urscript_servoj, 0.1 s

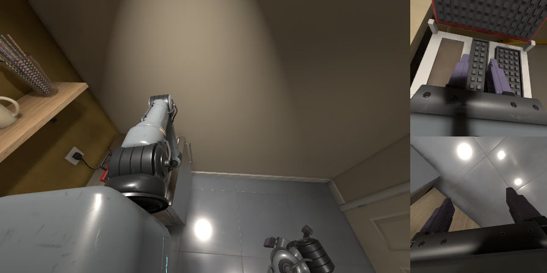R joints 23 -9 -43 85 35 -110 140, 461 43 172, 0 4 -100, 76 -64 -3, 94. L joints 1 82 -88 110 -64 -22 109, -182 485 95, -81 14 -57, 17 99 0, 35. Torso joints 599. Base. Head 83 50. Camera 169 77 879, 8 64 -76, 99 -12 0
servoj([0.4068, -0.1519, -0.7542, 1.4870, 0.6177, -1.9227, 2.4396]) # right
rq_move(0) # right
servoj([0.0199, 1.4275, -1.5438, 1.9113, -1.1196, -0.3810, 1.9101]) # left
rq_move(160) # left
set_torso([0.599])
set_base([0.000, 0.000, 0.0000])
set_head([1.4509, 0.8654])

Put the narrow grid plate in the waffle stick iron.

servoj([0.0189, 1.4102, -1.5419, 1.8894, -1.1200, -0.3794, 1.9059]) # left
rq_move(187) # left
set_base([0.000, 0.000, 0.0005])
